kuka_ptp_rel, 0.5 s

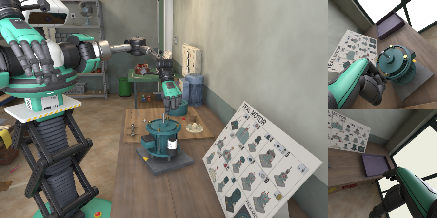R joints 109 61 -70 114 -99 95 -129, 461 -212 424, 0 0 -100, 100 0 0, 96, tips 15 -12 123, 21 106 124, 4 106 125, -13 107 122, -28 104 102. L joints 113 72 -117 105 97 -43 -6, 510 277 183, 0 -1 -100, -82 57 0, 0, tips 21 -44 80, 17 -46 124, 6 -44 74, -10 -40 66, -22 -38 59. Torso joints 308. Base. Camera 1042 -465 539, -56 75 -35, 80 60 0

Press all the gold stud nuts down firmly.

R: PTP_REL {A1 0.05, A2 -0.06, A3 0.01, A4 0.06, A5 0.00, A6 0.07, A7 0.09}
L: PTP_REL {A1 -0.79, A2 -3.84, A3 0.62, A4 -1.46, A5 -0.92, A6 0.28, A7 3.05}
